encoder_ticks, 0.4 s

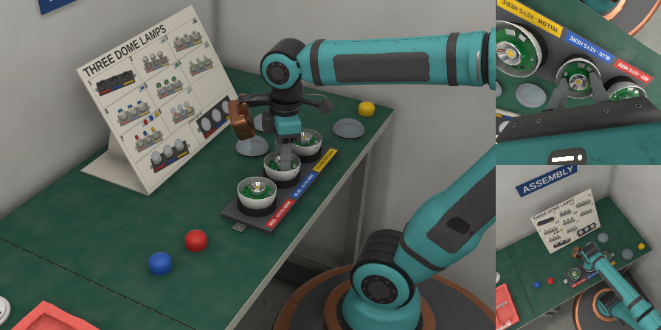R joints -25 -33 136 0 77 -34, 295 108 863, 0 0 -100, -86 52 0, 40. Camera -503 890 1612, 63 -54 -57, -65 -76 0
1767,1670,3594,2048,2928,1660,40

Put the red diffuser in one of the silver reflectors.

1697,1679,3558,2048,2955,1731,40
